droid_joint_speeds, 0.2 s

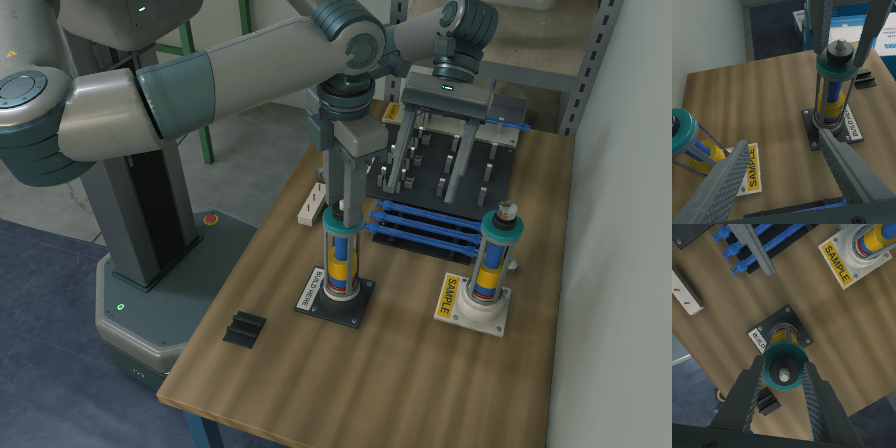R joints 87 40 -79 94 -92 99 -5, 645 -243 211, 0 0 -100, 85 -52 0, 42. L joints 53 -4 -25 75 54 -93 140, 715 -122 184, 10 -69 -72, -99 -14 0, 78. Torso joints 736. Camera 939 -780 787, -35 61 -71, 87 50 1

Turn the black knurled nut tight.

[0.00, 0.00, 0.00, 0.01, 0.00, 0.00, -2.02, 0.67, 0.00, 0.00, 0.00, 0.00, 0.00, 0.00, 0.00, 0.39, 0.000]
